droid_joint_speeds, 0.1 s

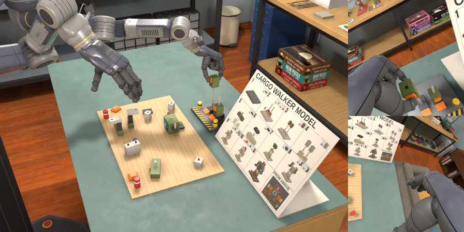R joints -66 83 51 102 -71 -97 -26, 483 -61 411, 0 0 -100, 100 0 0, 96, tips 15 -12 123, 21 106 124, 4 106 125, -13 107 122, -28 104 102. L joints 53 66 -66 54 46 -55 40, 659 465 176, 15 -21 -97, -79 -61 1, 20, tips 15 -23 124, 15 -69 125, 6 -45 62, -10 -42 56, -22 -42 51. Torso joints 698. Base. Camera 828 -809 914, -20 78 -59, 97 25 -1

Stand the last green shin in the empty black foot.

[0.00, 0.00, 0.00, 0.00, 0.00, 0.00, 0.00, 0.00, 0.000, 0.000, 0.000, 0.000, 0.000, 0.000, 0.000, 0.000, 0.000, 0.000, 0.000, 0.000, 0.000, 0.000, 0.000, -0.02, -0.05, 0.00, -0.07, -0.02, 0.08, -0.03, 0.95, 0.000, 0.000, 0.000, 0.000, 0.000, 0.000, 0.000, 0.000, 0.000, 0.000, 0.000, 0.000, 0.000, 0.000, 0.000, 0.000, 0.000, 0.000, 0.00]
